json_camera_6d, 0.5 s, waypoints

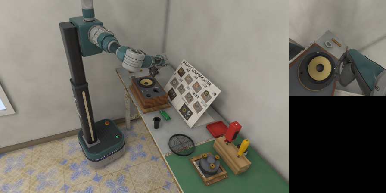R 51 -158 1415, -7 73 68, -37 -65 66, 0, tips 18 35 106, 19 54 108, 7 44 64, -10 42 57, -22 41 52. Base. Camera 898, 3 -79 -62
{"arm": {"position": [0.051, -0.158, 1.415], "rotation": [-0.926, 0.210, -0.312, -0.371, -0.653, 0.660], "gripper": 0.000, "thumb": [0.018, 0.035, 0.106], "index": [0.019, 0.054, 0.108], "middle": [0.007, 0.044, 0.064], "ring": [-0.010, 0.042, 0.057], "little": [-0.022, 0.041, 0.052]}, "base": [0.000, 0.000, 0.000]}

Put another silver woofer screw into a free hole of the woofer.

{"arm": {"position": [0.069, -0.109, 1.392], "rotation": [-0.929, 0.200, -0.310, -0.363, -0.651, 0.667], "gripper": 0.000, "thumb": [0.018, 0.040, 0.104], "index": [0.019, 0.050, 0.106], "middle": [0.007, 0.044, 0.064], "ring": [-0.011, 0.042, 0.057], "little": [-0.021, 0.041, 0.052]}, "base": [0.000, 0.000, 0.000]}
